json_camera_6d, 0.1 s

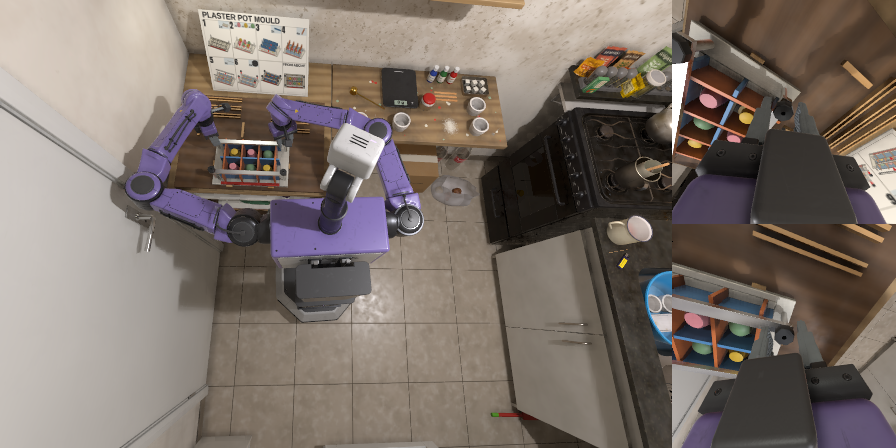R -206 -331 1216, -10 27 96, 89 -42 21, 36. L -477 -337 1191, -10 27 96, -40 -89 21, 36. Base. Camera 1193, 10 -27 -96
{"right": {"position": [-0.206, -0.331, 1.216], "rotation": [-0.454, -0.869, 0.194, 0.885, -0.416, 0.207], "gripper": 0.036}, "left": {"position": [-0.477, -0.337, 1.191], "rotation": [-0.912, 0.360, -0.195, -0.398, -0.892, 0.213], "gripper": 0.036}, "base": [0.000, 0.000, 0.000]}

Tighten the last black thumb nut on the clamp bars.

{"right": {"position": [-0.206, -0.331, 1.215], "rotation": [-0.463, -0.865, 0.193, 0.881, -0.425, 0.209], "gripper": 0.036}, "left": {"position": [-0.477, -0.337, 1.191], "rotation": [-0.910, 0.365, -0.197, -0.403, -0.890, 0.212], "gripper": 0.036}, "base": [0.000, 0.000, 0.000]}
